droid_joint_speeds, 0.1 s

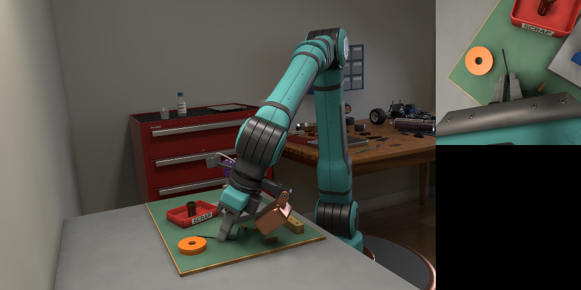R joints -42 6 108 -27 65 -87, 596 364 25, 33 -26 -91, -63 -78 0, 8. Camera 803 1072 372, -28 -94 -20, -95 30 -8

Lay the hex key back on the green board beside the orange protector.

[-0.01, 0.00, 0.00, 0.00, 0.02, 0.00, 0.86]
